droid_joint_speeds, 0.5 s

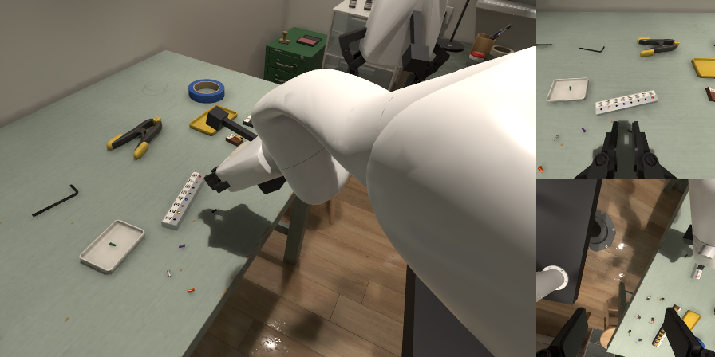R joints 44 -32 -12 124 -4 83 -73, 352 -171 1108, 4 8 -100, 96 29 6, 89. L joints 16 17 24 114 -78 28 95, 578 -36 939, 72 -9 -69, -12 -99 0, 16. Camera 368 387 1362, 20 -72 -67, -94 -34 7

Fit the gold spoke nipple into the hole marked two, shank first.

[0.00, 0.00, 0.00, 0.00, 0.00, 0.00, 0.00, 0.00, -0.04, -0.03, 0.08, -0.01, 0.31, 0.04, -0.29, 0.82]
